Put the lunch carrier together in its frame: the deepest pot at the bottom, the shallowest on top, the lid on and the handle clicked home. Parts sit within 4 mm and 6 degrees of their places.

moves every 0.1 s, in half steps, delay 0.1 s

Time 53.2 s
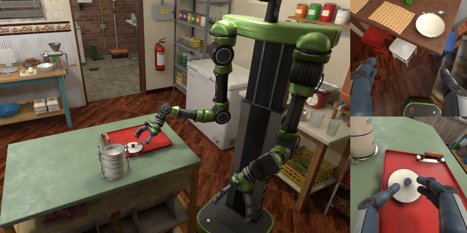C529 R454713565421560491464465587034t500474646i512525646m488525646e578683593 L564702426466582455425506566126t500575645i512426647m488426647e643682507

R472538498
R467538496
R465534496
R467528496
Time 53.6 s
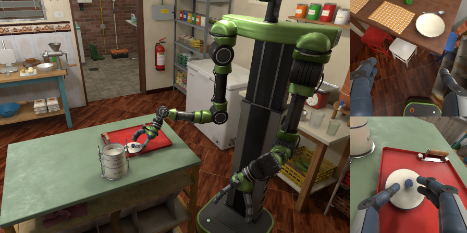C529 R449720565421560491464465587034t500474646i512525646m488525646e574683592 L564702426466582455425506566126t500575645i512426647m488426647e643682507

R479518499
R489508500
hold
hold
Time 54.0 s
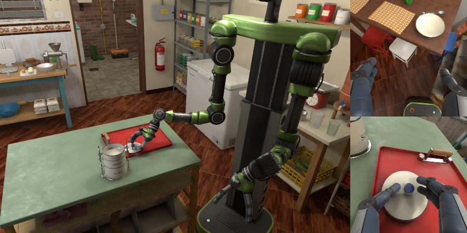C529 R446722564421560491464465587033t500474645i512525646m488525646e570683592 L564702426466582455425506566126t500575645i512426647m488426647e643682507

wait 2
Rt500504500i500495500m500495500
hold
Rt500504500i500495500m500495500
Rt500504500i500495500m500495500
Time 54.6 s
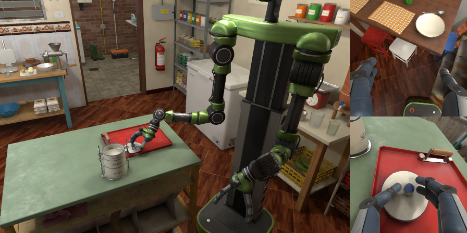C529 R445723564421560491464465587027t500478645i512522647m488522646e569683592 L564702426466582455425506566126t500575645i512426647m488426647e643682507

Rt500504500i500495500m500495500
Rt500504500i500495500m500495500
Rt500504500i500495500m500495500
Rt500499500i500495500m500499500
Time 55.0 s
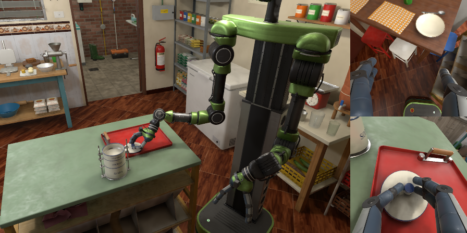C529 R445723565421560491464465587018t500482645i512516647m488517647e570683592 L564702426466582455425506566126t500575645i512426647m488426647e643682507

Ri500495500
Ri500495500
Ri500495500
Ri500495500
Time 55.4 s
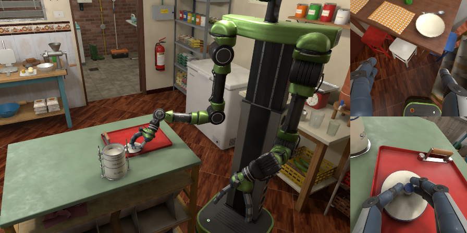C529 R445723565421560491464465587016t500481645i512510647m488517647e570683592 L564702426466582455425506566126t500575645i512426647m488426647e643682507

Ri500497500
Rt500504499i500498499m500496499
Rt500509497i500496497m500492497
Rt500512495i500493496m500490496
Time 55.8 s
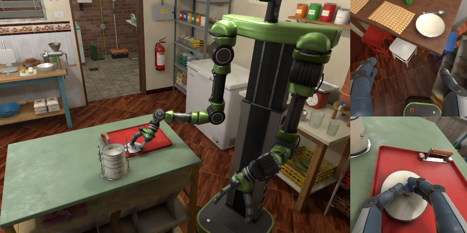C529 R445723565421560491464465587012t500482645i512506646m488516647e570683592 L564702426466582455425506566126t500575645i512426647m488426647e643682507

Rt500510496i500495497
Ri500496499m500489497
R501488501i500499500m500488496
R501474501
